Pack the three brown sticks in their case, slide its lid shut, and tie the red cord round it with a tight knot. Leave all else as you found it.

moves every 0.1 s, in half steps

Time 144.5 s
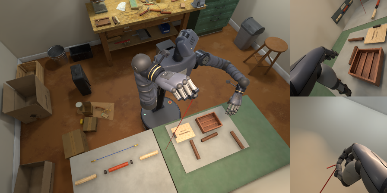C560 R540616312561557445542418462000t517541607i519551608m506545563r490543556l478542551e505687349 L662779383489597477542526587096t515512623i521394624m504394625r487393622l472396602e681772486

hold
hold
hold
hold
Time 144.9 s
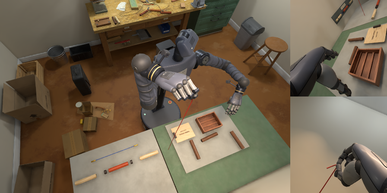C560 R540616312561557445542418462000t517541607i519551608m506545563r490543556l478542551e505687349 L662779383489597477542526587096t515512623i521394624m504394625r487393622l472396602e681772486

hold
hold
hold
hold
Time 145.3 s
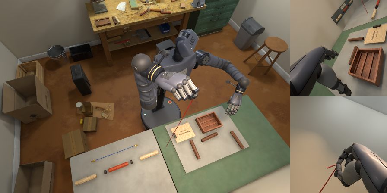C560 R540616312561557445542418462000t517541607i519551608m506545563r490543556l478542551e505687349 L662779383489597477542526587096t515512623i521394624m504394625r487393622l472396602e681772486

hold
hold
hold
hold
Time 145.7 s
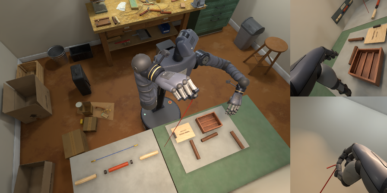C560 R540616312561557445542418462000t517541607i519551608m506545563r490543556l478542551e505687349 L662779383489597477542526587096t515512623i521394624m504394625r487393622l472396602e681772486

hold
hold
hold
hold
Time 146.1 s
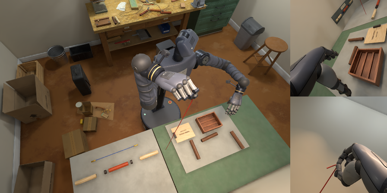C560 R540616312561557445542418462000t517541607i519551608m506545563r490543556l478542551e505687349 L662779383489597477542526587096t515512623i521394624m504394625r487393622l472396602e681772486

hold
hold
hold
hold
